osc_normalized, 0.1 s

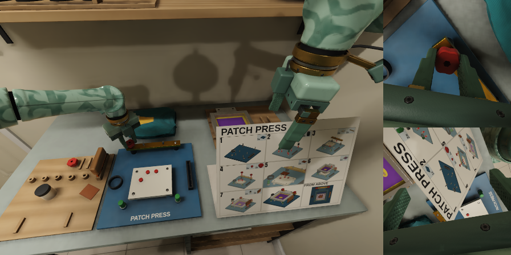R 396 -186 325, 0 0 -100, -99 17 0, 110. L 534 256 78, 0 1 -100, 72 -69 -1, 29. Base. Camera 149 2 551, 71 1 -71, 2 -100 0

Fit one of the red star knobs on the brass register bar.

[0.000, 0.000, 0.000, 0.000, 0.000, 0.000, -1.00, 0.000, 0.000, 0.000, 0.001, 0.007, -0.304, 0.64, 0.000, 0.000, 0.000]
